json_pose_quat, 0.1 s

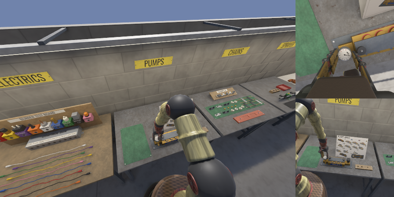R 501 133 101, 0 0 -100, 12 -99 0, 50. Base. Camera 62 198 1058, 72 5 -69, 7 -100 0
{"arm": {"position": [0.501, 0.133, 0.101], "rotation": [0.002, -0.998, -0.060, 0.001], "gripper": 0.050}, "base": [0.000, 0.000, 0.000]}

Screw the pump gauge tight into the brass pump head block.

{"arm": {"position": [0.500, 0.134, 0.102], "rotation": [0.001, -0.980, 0.201, 0.001], "gripper": 0.041}}
